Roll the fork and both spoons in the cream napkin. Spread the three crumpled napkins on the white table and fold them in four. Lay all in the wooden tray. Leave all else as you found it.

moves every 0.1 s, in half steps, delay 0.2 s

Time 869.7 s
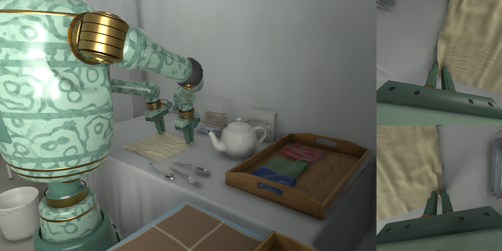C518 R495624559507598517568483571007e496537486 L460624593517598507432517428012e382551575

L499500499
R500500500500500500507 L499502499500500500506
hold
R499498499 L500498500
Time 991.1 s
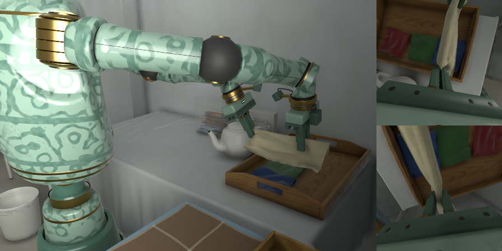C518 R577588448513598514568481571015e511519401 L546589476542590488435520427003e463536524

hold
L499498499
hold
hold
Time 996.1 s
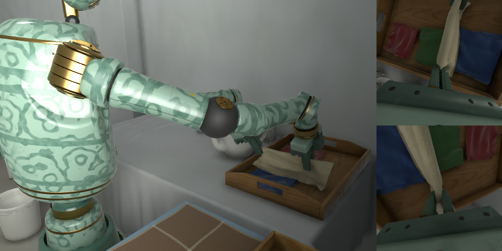C518 R587609460523594525565466568015e511551410 L556609488551586499440535428003e463561521

R493502493 L493502493
R490502490 L491502492
R487502490 L489504492
R488504489 L487504490
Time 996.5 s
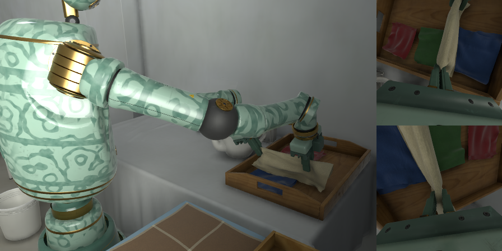C518 R586609459524594525565466568015e511551408 L555609486551586499440535428003e463561521

R488502489 L488504489
R488502489 L488502489
R488504489 L487502488
R488502489 L488504489
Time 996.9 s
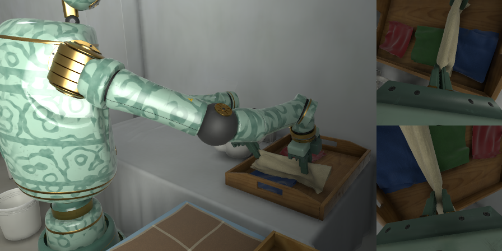C518 R583610456524594525565466568015e510553404 L553611484551586499440535428003e462563521

R487502488 L488504489
R487502488 L488502486
R487502488 L487502488
R487502488 L487502488
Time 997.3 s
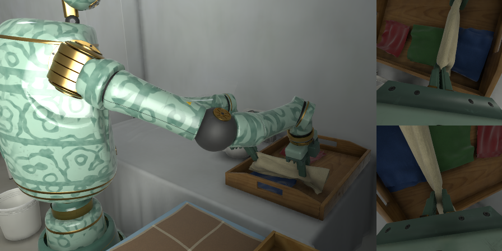C518 R581611454524594525565466568015e509554400 L550611482551586499440535428003e460565520

R488502489 L488502489
R490502490 L490502490
R493500493 L493502493
R496498496 L496500496
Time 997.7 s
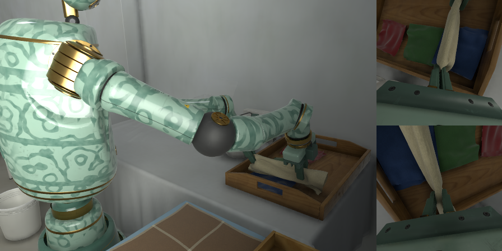C518 R579612451524594525565466568015e508555395 L548612479551586499440535428003e459567520

R497498497
hold
hold
hold
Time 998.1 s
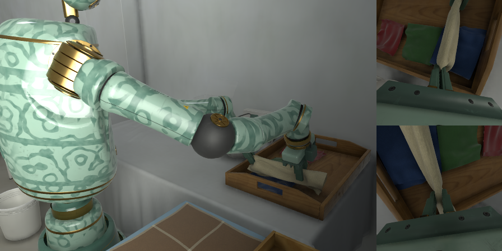C518 R578612450523594525565466568015e507555394 L547612478551586499440535428003e459567519

R499498499 L496500499
R497500497 L494500497
R493502496 L494502497
R491502495 L494504494
R491502492 L491504492
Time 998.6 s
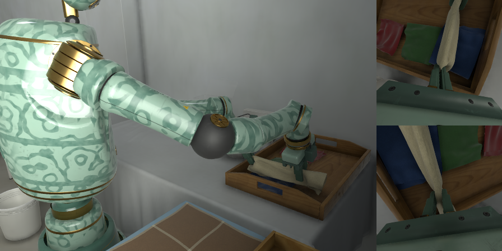C518 R578612450524594525565466568015e507556393 L547613478551586499440535428003e458568519

R491504492499500501500 L491504492499500501500
R491504492 L493504493
R493504493499500501500 L493504493499500501500
R493506493499500501500 L493506493499500501500
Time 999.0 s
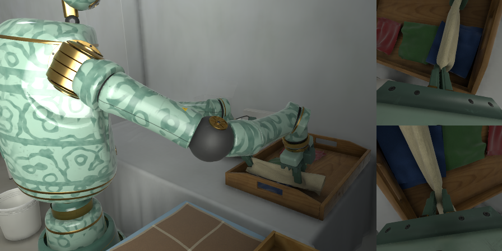C518 R576613449523594525565466568015e506556391 L545614476551586498440534428003e458569519

R494506494 L494506494499500501500
R496508496499498501500 L496508496497500503500
R496510496497498503500 L496508496497500503500
R494510497 L496508496499502504500
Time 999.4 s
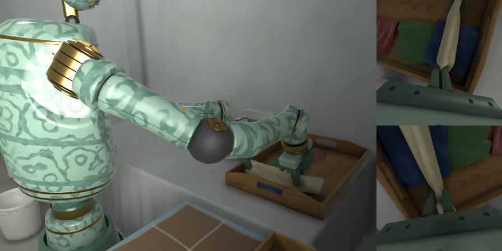C518 R575615447522595524565467568015e506557390 L544615475550587497440532427003e457569518

R494506497497500500500 L496506496499502504500
R496504496 L496504496497500503500
R497504497499500501500 L496502499
hold
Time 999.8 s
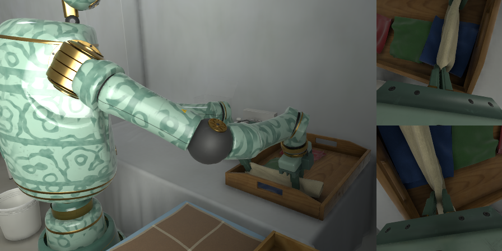C518 R574617447521595522565470569015e505557391 L543617474547588496438529427003e457569517

hold
L500500500
hold
hold
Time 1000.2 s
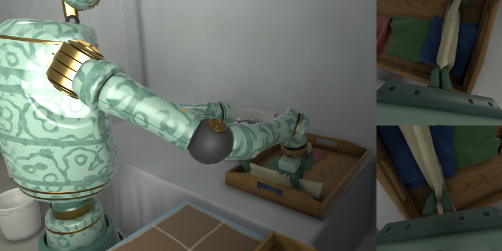C518 R574618446520595522566470569015e505557391 L543618474547588495438529427003e457569517

R499500499
R497502497499500501500 L497500500499500501500
R497504497 L497504497
R496506499499500501500 L496506496499500501500
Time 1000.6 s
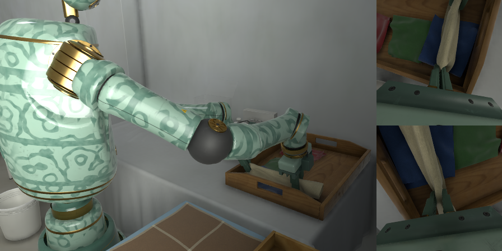C518 R574618446520596522566470569015e505557391 L543618474547588495438529427003e457569517

R494508497496500502500 L496506496497502503500
R496508496 L494506497
R496506496 L496504499499500501500
R494506497499498501500 L497504497
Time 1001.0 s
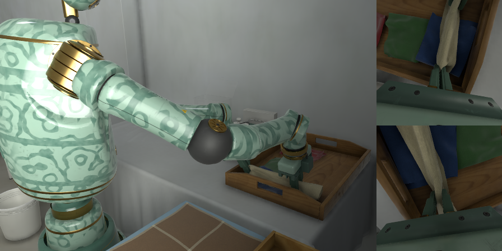C518 R573619446519596520566472569015e505558392 L542619474545589493437526427003e457569517

hold
R497504500499500501500
hold
hold
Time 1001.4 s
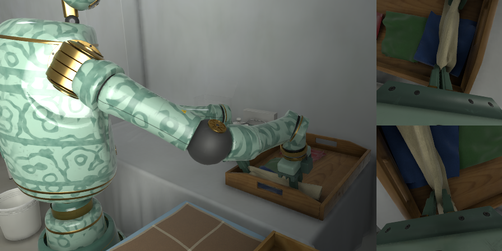C518 R573620445519596520566473570015e505558392 L542620473544589493437526427003e457569516

hold
hold
L501498501
hold
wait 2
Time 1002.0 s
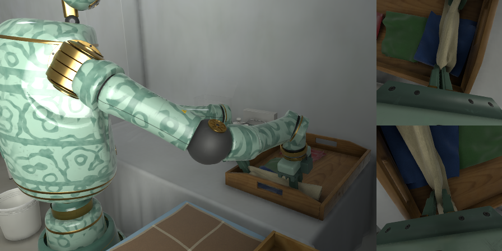C518 R573620445519596519567473570015e505558392 L542620473544589493437526427003e457569516

R499502499499500501510 L500500500500500500510
R499502499499500501504 L499500501500500500505
R499500501500498500497 L499498501
hold
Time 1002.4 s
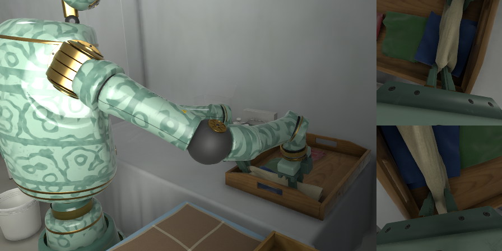C518 R573620445518597519567474570024e505558392 L542620473544589493437526427011e457569516

R500498500500500500500 L499498499500500500504
hold
R499498501500500500505 L500498500500500500504
L499496501
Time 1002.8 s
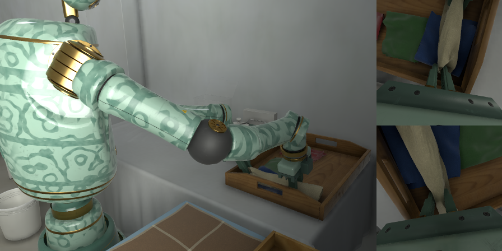C518 R573621445518596519566474570022e505558392 L542620473544589493437526427011e457569516

R499498499500500500504 L497496500500500500503
hold
R499498499500500500504 L500498500
hold
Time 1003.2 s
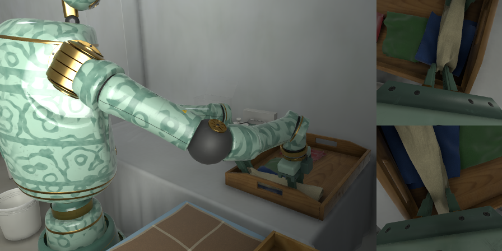C518 R573620445518597519566474570031e505558392 L542619473544589493437525427018e457569517

R500496500500500500504
hold
R499498501500500500505
hold
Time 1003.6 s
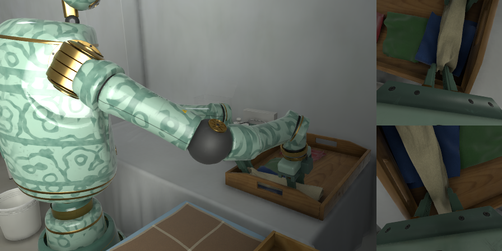C518 R573620445518597519566474570039e505558392 L542619473544589493437526427018e457569517

hold
hold
R499494499 L497496500
R499490499 L496492502500500500503
R497486497500500500503 L493486502
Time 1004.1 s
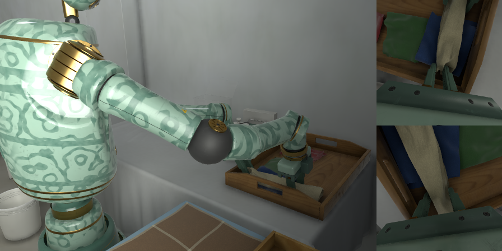C518 R573620445518597519566474570044e505558392 L542619473544589493437526427018e457569517

R497482497 L492482500
R496478496 L492480500
R496478496500500500503 L492478500500500500505
R496476496 L490476502e500502511
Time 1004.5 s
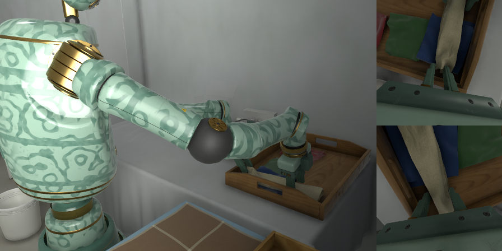C518 R572617445518597519566474570047e506557391 L541616474544589493437526427021e456570518

R497474494 L489474503500500500504e500502514
R497468494 L486472503
R497466494500500500505 L484468502500500500503
R497466492 L486468503
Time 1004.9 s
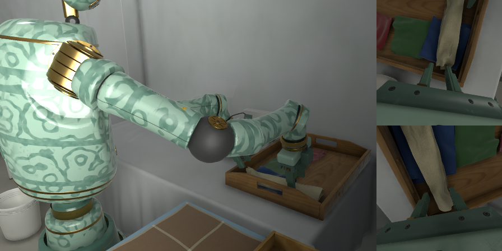C518 R572612444518597519566474570050e506555388 L539611474544589493437526427030e456571520

R497468492 L486470503500500500504
R498470493 L487472502
R497472494500500500505 L489474503500500500503
R498480496 L493480502
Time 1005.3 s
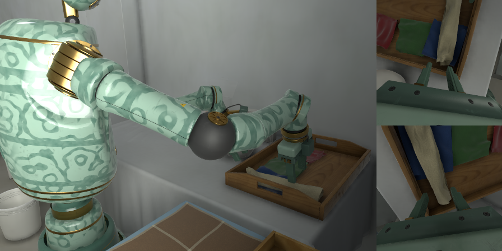C518 R571605442518597519566474570055e506552385 L536605475545589493437526427037e455572521

R498486496 L494488500
R499492499
L497498500
hold
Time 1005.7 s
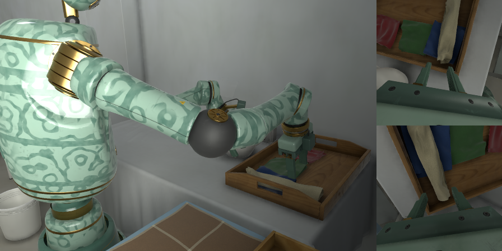C518 R571601441518597519566474570060e506550384 L534601475545589493437526427040e455572521

hold
R499492499500500500506 L497492500500500503508
R498486496500500500512 L493484502500500503515
R497476492499500501500 L486476503500500503500
R494468489497500503506 L480470503500500506508
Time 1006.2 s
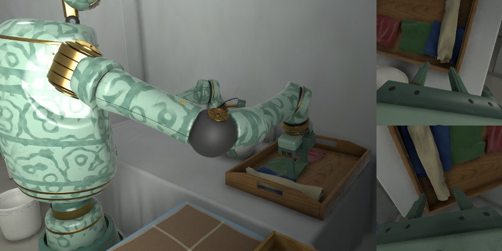C518 R571600441518597519567474570072e506550384 L534600475544590493437525427055e455572521

R491460486497500503500 L477462503502500507500e509490503
R490458485497500503507 L473458505502500507507e514484511
R490460485496500504500 L472458506502500507500e511486508
R488462486496500504504 L473462508500500508507e511486508
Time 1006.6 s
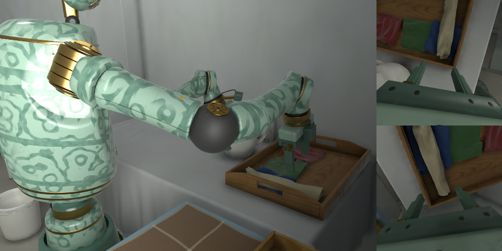C518 R570593438517597517567476570085e507547382 L530593476540591493436523427070e456572521

R487464488 L472464509500500508500e515482517
R486464486499500504504 L468464511503502508507e516478529
R481462482500502506500 L462462514503504508500e519468543
R478462482499504507504 L459462516503504508506e522456558
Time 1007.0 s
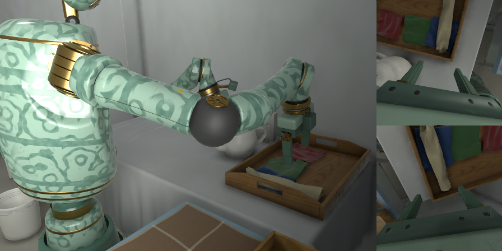C518 R567585435514598515568479571093e507543379 L524585478535593494434520427084e458569524

R477460481499504507500 L455460521503504508500e524442570
R476462482500504506504 L454462522503504508507e523434572
R477464478502506507500 L455464521503506508500e517438560
R477466481500506508504 L457466519503506508507
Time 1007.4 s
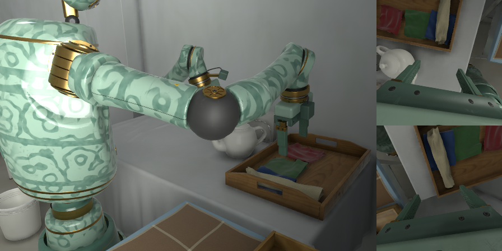C518 R563577432510598515570482569101e506538375 L515577481531595495431519430097e462560536

R480468483502504507500 L462470519503504508500e508448544
R483476486500504506505 L468476516502504507506e507450539
R488482489 L475482512e505460530
R491488495500502503500 L483488506502502504500e502478516
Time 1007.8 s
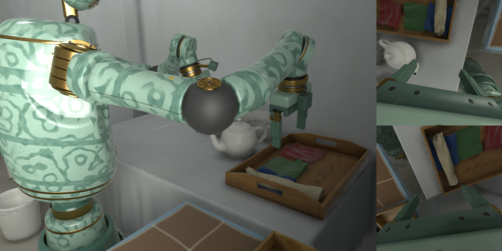C518 R558570428506599515574485566110e505534371 L507570486527596496428517433110e465549547

R496494496 L493494504e500490506
hold
L497500500
hold
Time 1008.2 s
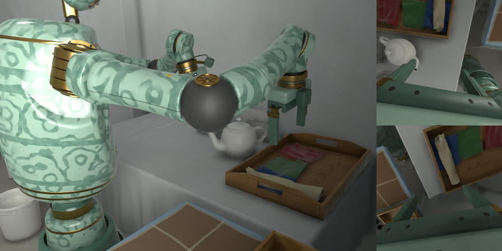C518 R557569426505599515575486565110e504532369 L504568487525597496427516434110e465543551

hold
hold
hold
hold
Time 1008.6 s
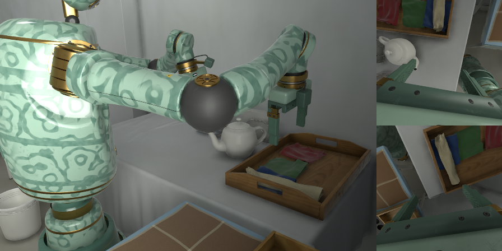C518 R557569426505599515575486565110e504532369 L504569487524597496427516434110e465543551

hold
hold
hold
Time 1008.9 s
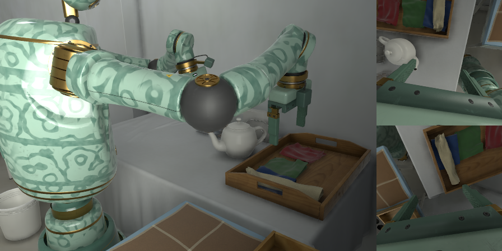C518 R557569426505599515575486565110e504532369 L504569487524597496427516434110e465543551

hold
hold
hold
hold
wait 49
done
